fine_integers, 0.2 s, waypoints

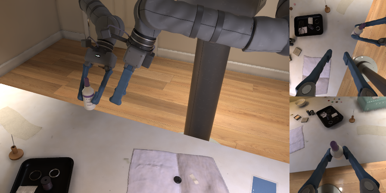R 597 -200 85, 69 15 -70, 21 -98 0, 35. L 612 -57 170, 25 -28 -93, -91 -40 -13, 42. Camera 1079 330 607, -68 -43 -59, -55 84 1
59650,-20015,8543,-28147,-2932,-11712,3508,61213,-5709,16981,24917,-16597,5705,4200

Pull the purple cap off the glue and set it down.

59630,-20023,8563,-28132,-2933,-11726,2635,60435,-11264,19312,25415,-15819,4591,4200
